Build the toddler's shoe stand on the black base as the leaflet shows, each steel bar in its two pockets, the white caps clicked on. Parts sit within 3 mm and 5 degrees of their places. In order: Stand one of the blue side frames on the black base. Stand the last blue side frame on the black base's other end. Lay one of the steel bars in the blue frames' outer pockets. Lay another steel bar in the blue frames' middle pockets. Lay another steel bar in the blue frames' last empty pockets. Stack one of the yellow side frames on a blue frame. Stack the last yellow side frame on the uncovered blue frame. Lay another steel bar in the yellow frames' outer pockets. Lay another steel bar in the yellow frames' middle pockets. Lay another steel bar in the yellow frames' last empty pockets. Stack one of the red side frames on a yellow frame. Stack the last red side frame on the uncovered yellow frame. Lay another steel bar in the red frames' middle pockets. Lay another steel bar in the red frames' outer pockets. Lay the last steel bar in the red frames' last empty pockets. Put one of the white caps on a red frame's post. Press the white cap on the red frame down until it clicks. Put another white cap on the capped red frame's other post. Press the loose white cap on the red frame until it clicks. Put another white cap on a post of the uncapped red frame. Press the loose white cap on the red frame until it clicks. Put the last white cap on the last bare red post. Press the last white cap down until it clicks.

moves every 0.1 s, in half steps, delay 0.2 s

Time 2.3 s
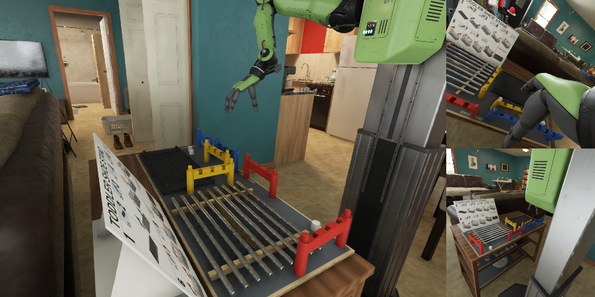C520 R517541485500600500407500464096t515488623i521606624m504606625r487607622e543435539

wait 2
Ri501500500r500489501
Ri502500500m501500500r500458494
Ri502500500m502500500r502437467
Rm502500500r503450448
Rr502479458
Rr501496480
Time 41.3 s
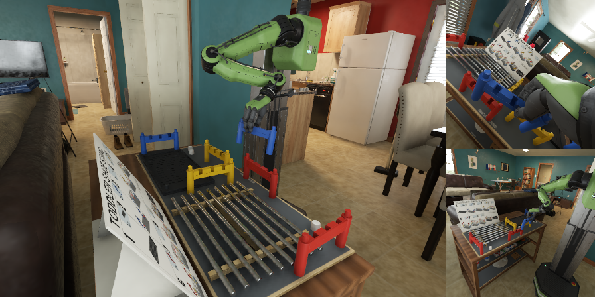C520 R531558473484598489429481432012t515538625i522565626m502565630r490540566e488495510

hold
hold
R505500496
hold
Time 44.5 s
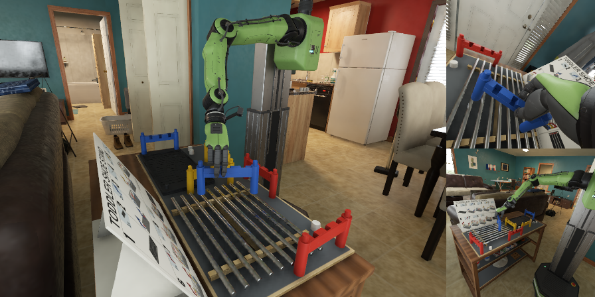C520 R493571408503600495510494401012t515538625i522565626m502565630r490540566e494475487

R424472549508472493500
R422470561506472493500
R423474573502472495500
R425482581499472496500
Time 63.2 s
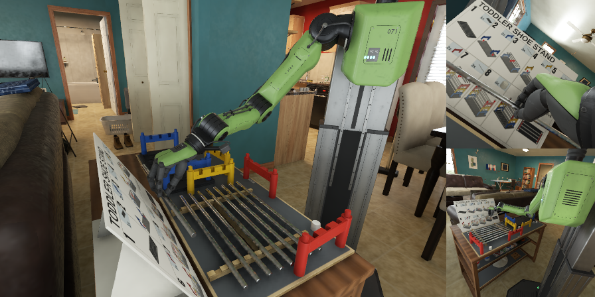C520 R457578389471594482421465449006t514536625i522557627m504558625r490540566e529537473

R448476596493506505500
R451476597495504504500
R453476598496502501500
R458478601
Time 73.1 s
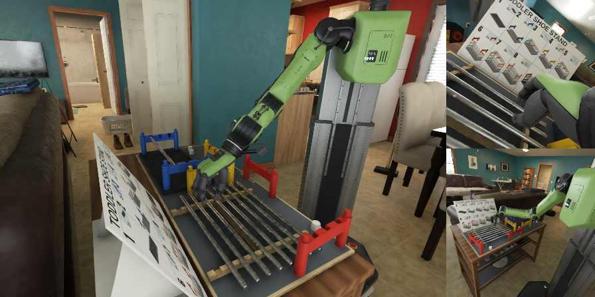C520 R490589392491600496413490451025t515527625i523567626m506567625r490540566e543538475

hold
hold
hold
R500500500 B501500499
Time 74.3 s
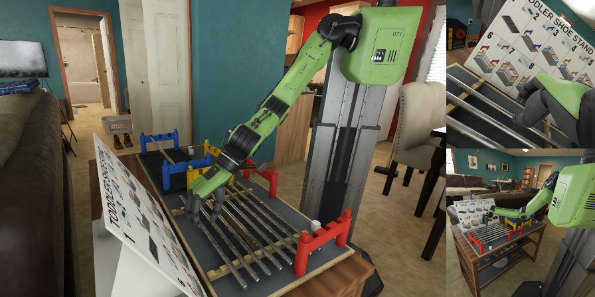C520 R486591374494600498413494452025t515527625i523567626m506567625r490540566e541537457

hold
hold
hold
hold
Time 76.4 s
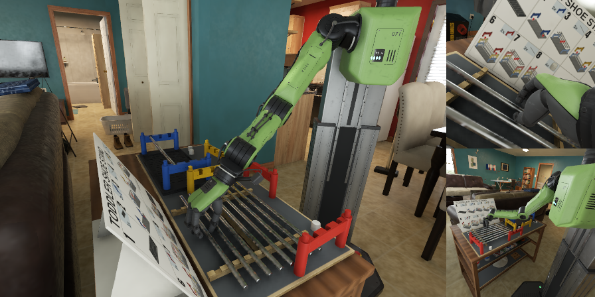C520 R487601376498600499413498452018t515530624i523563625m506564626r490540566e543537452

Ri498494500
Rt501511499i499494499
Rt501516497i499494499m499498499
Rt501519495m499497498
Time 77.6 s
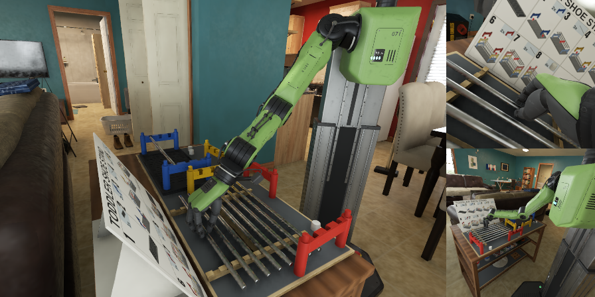C520 R487601376498600499413498452006t514537625i522559627m504559625r490540566e543537452

R500464500e500464500
R500450500e500452500
R501446502e499454503
R501448502e499454503
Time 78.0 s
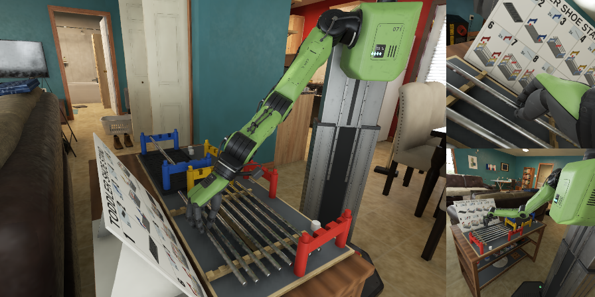C520 R487596376498600499413498452006t514537625i522559627m504559625r490540566e543533452

R500458500e500454500
R500476500e501466497
hold
hold
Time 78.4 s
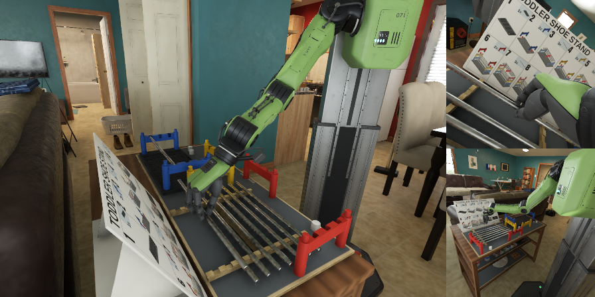C520 R487587376498600499413498452006t514537625i522559627m504559625r490540566e543524453

hold
hold
hold
R498482511501502504500
R493466526504502505500
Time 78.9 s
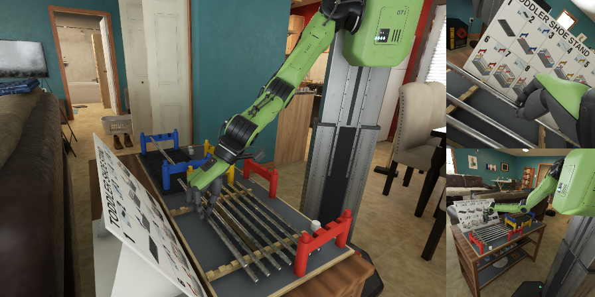C520 R487586376498600499413498452006t514537625i522559627m504559625r490540566e543522452

R483450547504504511500
R477446564501504515500
R469450582496504518500
R462460593492502520500
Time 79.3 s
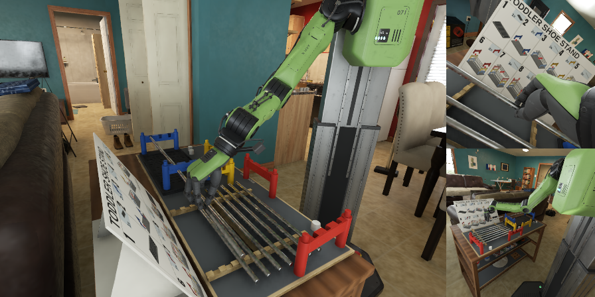C520 R484579382493600501412494453006t514537625i522559627m504559625r490540566e539523463

R456474600490500519500
R454484600488500515500
R455490602490500512500
R455492604490498508500
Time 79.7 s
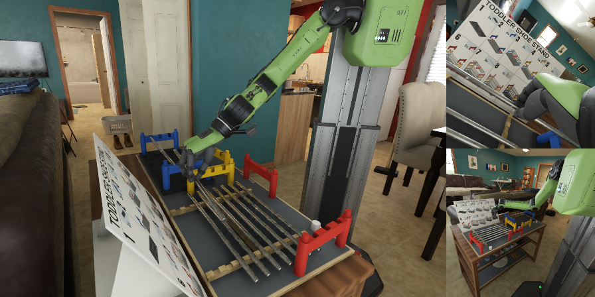C520 R476571401479598496413479455006t514537625i522559627m504559625r490540566e530516487

R458494605493496505500
R460494604497494499500
R460496600500494494500
R458498594503492486500
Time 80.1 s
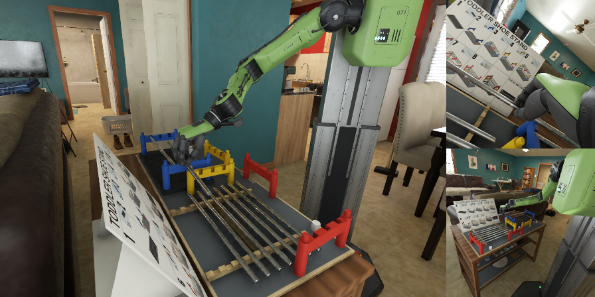C520 R467570422474596489415472455006t514537625i522559627m504559625r490540566e519496505

R448502590504494482500
R436502588504496477500
R431500590506500476500
R436498592507500478500
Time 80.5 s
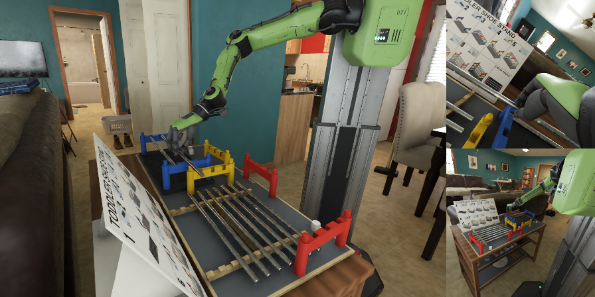C520 R457570441485598490415481450006t514537625i522559627m504559625r490540566e510474504

R451498599511502479500
R467500606514502480500
R482502607516502481500
R494506605515504484500
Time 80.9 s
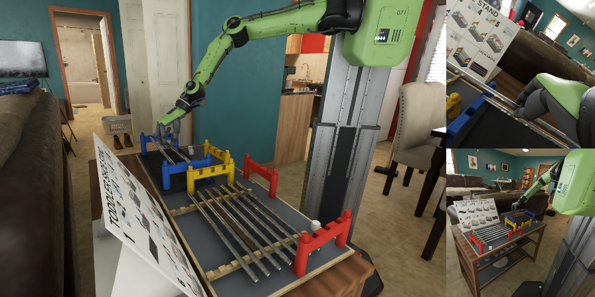C520 R446570461501600495414498450006t514537625i522559627m504559625r490540566e508467501

R498512580509504495500
R500520551500502506500
R502520523495500510500
R503516508496500508500
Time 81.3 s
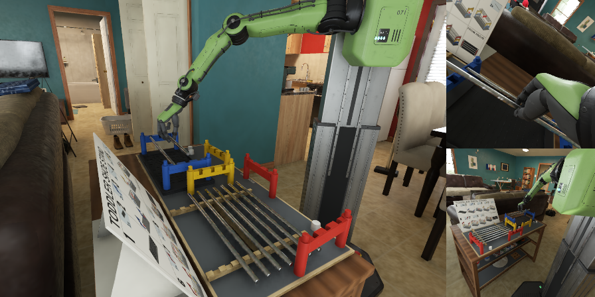C520 R445572480508600502413508452006t514537625i522559627m504559625r490540566e509469506

R502508499
hold
hold
hold
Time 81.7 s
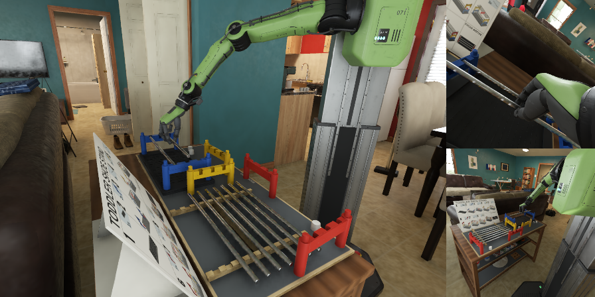C520 R445574482504600500413503452006t514537625i522559627m504559625r490540566e511472509

R497504499500500506500
R496508500502500512500
R497514499500500513500
R500516500499500509500
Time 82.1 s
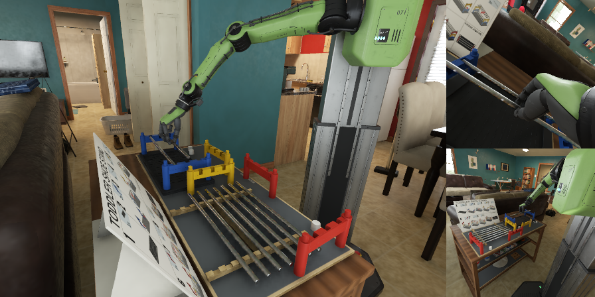C520 R445575482500600501412500452006t514537625i522559627m504559625r490540566e512474510

R503516501498500507500
R502514499498500505500
R502510495
R504506494
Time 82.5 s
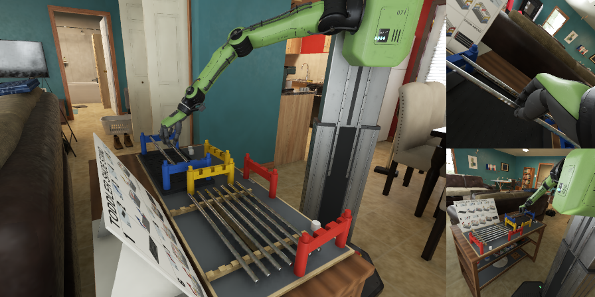C520 R444579482494600500413495452006t514537625i522559627m504559625r490540566e514479512

R502506495496500501500
R502510499494500500500
R501512502494500500500
R499512503494500500500
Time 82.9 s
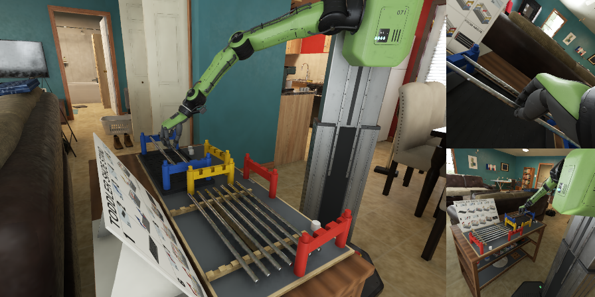C520 R445580481494600498413493452006t514537625i522558627m504559625r490540566e516482513

hold
R500504500498500501500
R500500500
hold
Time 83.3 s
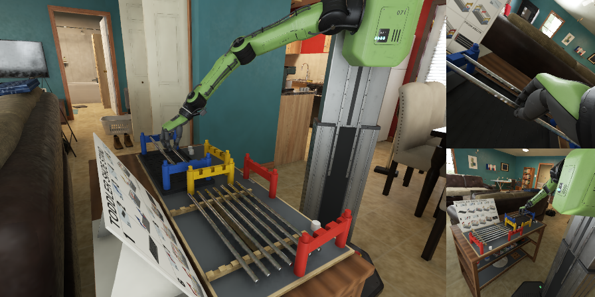C520 R445582481493600495413492452006t514537625i522558627m504559625r490540566e517485514

Rt498502499i499494498m500498500
Rt499501500i500498500m500499500
Rt501500500i500501500m500501500
Rt501500500i500503500m500502500
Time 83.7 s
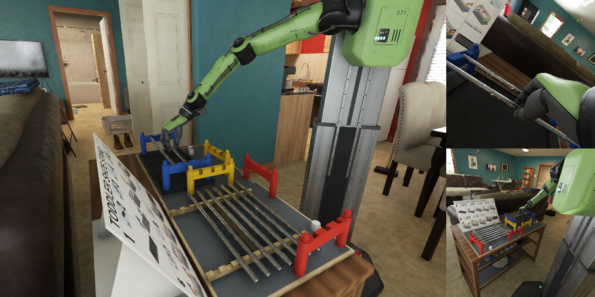C520 R445582481493600495413492452008t514535626i522558627m504559626r490540566e517485514

Rt500498499i500507500m500504499
Rt500497500i499505500m500504500
Rt500490499i500509499m500511500
Rt500492499i501506498m501507500
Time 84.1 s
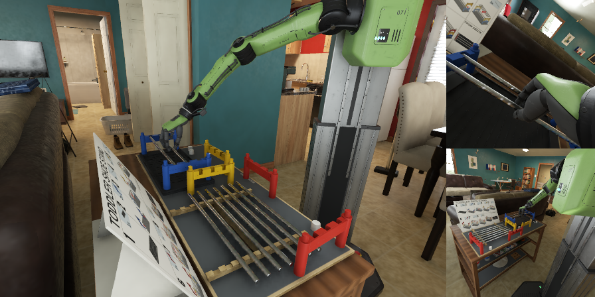C520 R445582481493600495413492452015t515533625i522564628m504563625r490540566e517485514

Rt500495499i501503498m502502500
Ri501500499
Ri501499500
hold
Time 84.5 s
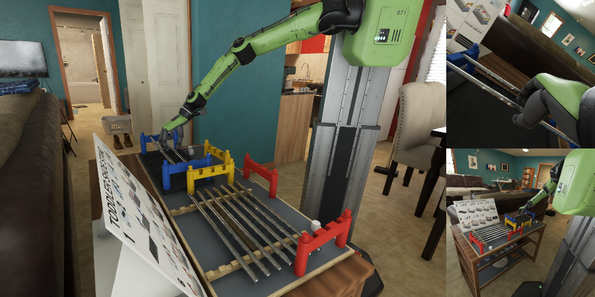C520 R445582481493600495413492452027t514526624i523568625m506568625r490540566e517485514

Ri500499500
hold
R500498500
R498488501501500497500
R498474501504500494500
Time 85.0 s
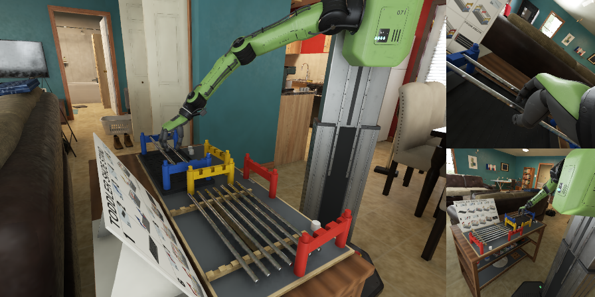C520 R445582481493600495413492452027t514526624i523568625m506568625r490540566e517485514

R497460499507500489500
R499454496509500484500
R499452496509498478500
R497454497507496474500
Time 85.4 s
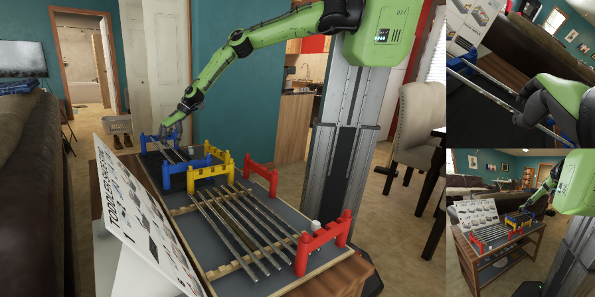C520 R444575481500600499412500452027t514526624i523567625m506568625r490540566e512475510

R495458498504496475500
R496460500498496477500
R499468503496496482500
R501476502495496487500
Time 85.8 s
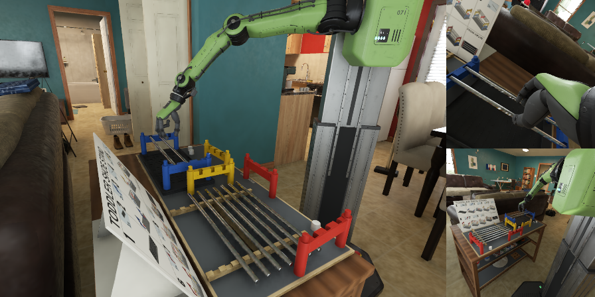C520 R444568481516599502415514450027t514526624i523567625m506568625r490540566e509467503

R503486501
hold
hold
R500500500
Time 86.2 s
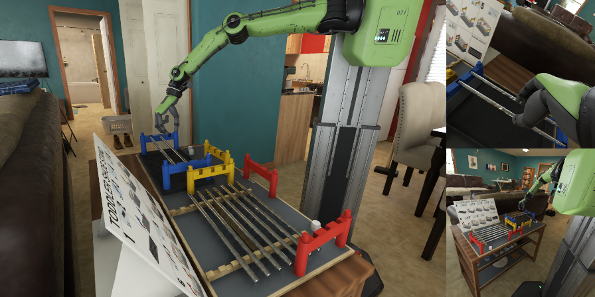C520 R444563481523597499417520448027t514526624i523567625m506568625r490540566e508466502

B500500501
B500500507
B500500518
R501500497 B500500533
R502500493 B500500547
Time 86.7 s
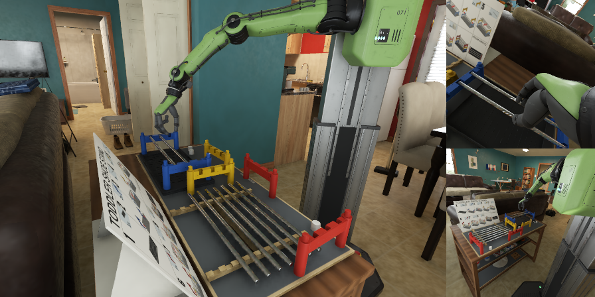C520 R445564478523597500418519446027t514526624i523567625m506568625r490540566e508466499

B501500558
R502498495500500500500 B501500566
B501500574
B500500579
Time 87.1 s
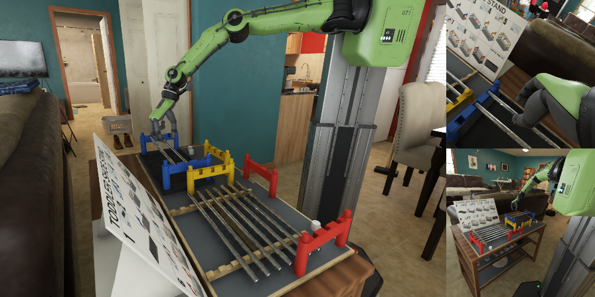C520 R448564453523597503425519436027t514526624i523567625m506568625r490540566e507466486

R502498499 B501500581
B501500580
B501500576
B501500571
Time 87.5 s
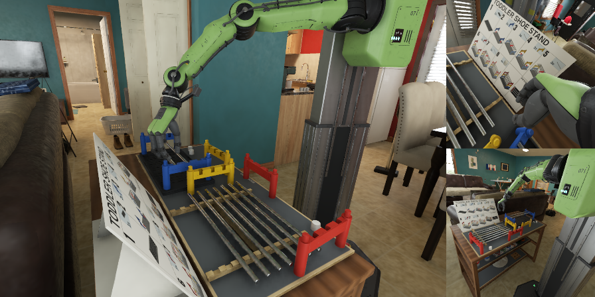C520 R463563407522597508444520420027t514526624i523567625m506568625r490540566e513466451

B501500563
R499500503 B501500553
R499500503 B501500542
B501500528
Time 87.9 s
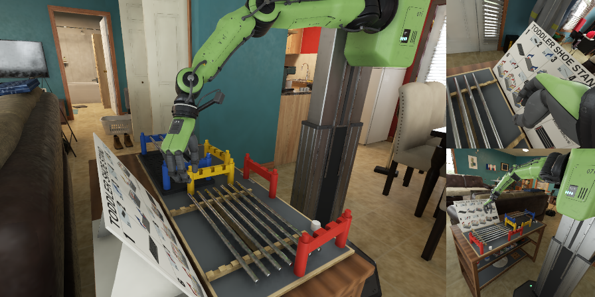C520 R481563377520597512460520411027t514526624i523567625m506568625r490540566e522466429

R497498503 B501499514
R495498504 B506499500
R498500505 B517499488
B531499479
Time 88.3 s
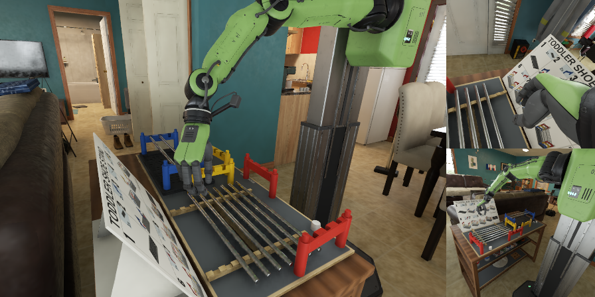C520 R487563369519597513464520409027t514526624i523567625m506568625r490540566e525466424

B545499475
R505500490 B555499469
R502500493 B562498462
R500500500 B564498458
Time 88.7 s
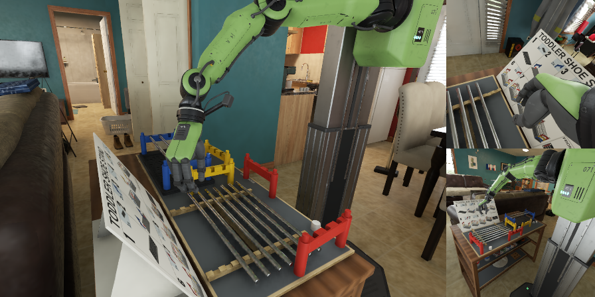C520 R482563370521597511457519412027t514526624i523567625m506568625r490540566e525466422

B563498458
B557499462
B548500468
B536500477
